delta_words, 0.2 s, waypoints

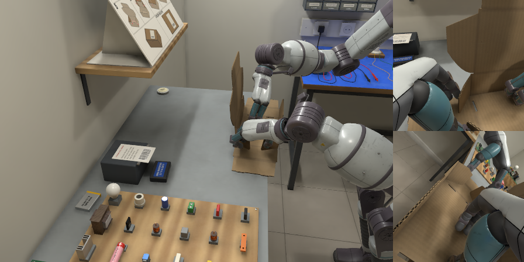R 213 643 1063, -24 97 2, -21 -3 -98, 50, tips 20 22 153, 28 92 154, 6 94 154. L 186 617 872, 7 84 53, 98 3 -18, 61, tips 20 -17 156, 29 -94 155, 6 -103 154. Base. Camera 1467, -1 55 84, 100 1 0

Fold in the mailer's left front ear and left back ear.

R down 15 tipnear 1 open 1t502500501i501501500m500500500 L right 1 up 2 away 6 tipnear 2 ccw 1 tipleft 2 close 14t501494498i501506499m500508500
